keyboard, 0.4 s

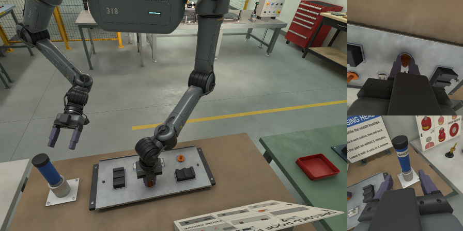R -405 576 460, -9 45 -89, -100 0 10, 72. L -64 717 397, 0 100 0, -97 0 -23, 23. Base. Camera 758, 3 66 75, 100 -5 0

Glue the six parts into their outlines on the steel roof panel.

L> d2 r40 z40
